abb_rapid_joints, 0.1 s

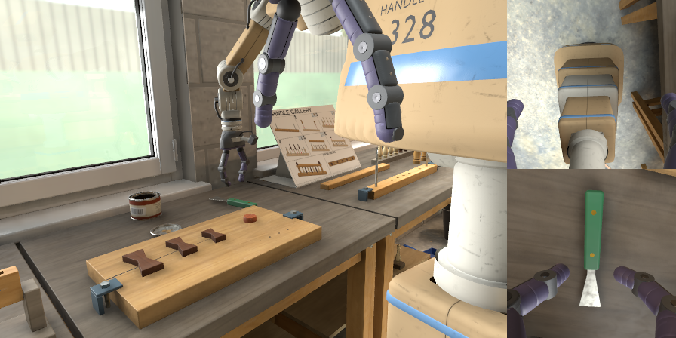R joints 56 114 -115 82 -34 20 46, -6 -702 82, 0 0 -100, 94 33 0, 42, tips 0 -29 146, 0 29 147. L joints 121 -13 -90 90 -82 29 -75, 283 -26 316, 0 0 -100, 0 -100 0, 126, tips 0 75 146, 0 -74 147. Torso joints 533. Base. Camera 480 198 338, -51 -83 -22, -85 53 -4
T_ROB_R: MoveAbsJ [55.9,114.2,-115.0,82.5,-33.7,19.6,46.2], vmax, fine, tool0;
T_ROB_R: g_MoveTo 41.7;
T_ROB_R: Set_thumb [0.0,-29.3,146.2];
T_ROB_R: Set_index [0.0,29.1,146.8];
T_ROB_L: MoveAbsJ [120.5,-13.4,-90.2,90.0,-82.2,28.8,-74.7], vmax, fine, tool0;
T_ROB_L: g_MoveTo 126.1;
T_ROB_L: Set_thumb [0.0,74.6,146.0];
T_ROB_L: Set_index [0.0,-74.0,146.6];
Set_torso [532.7];
Set_base [0.0,0.0,0.0];

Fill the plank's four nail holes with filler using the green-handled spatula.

T_ROB_R: MoveAbsJ [59.1,109.1,-122.3,77.0,-29.1,21.1,47.8], vmax, fine, tool0;
T_ROB_R: g_MoveTo 41.5;
T_ROB_R: Set_thumb [0.0,-30.0,146.2];
T_ROB_R: Set_index [0.0,29.5,146.9];
T_ROB_L: MoveAbsJ [120.5,-13.4,-90.3,89.8,-82.2,28.9,-74.8], vmax, fine, tool0;
Set_base [-0.1,0.1,0.0];
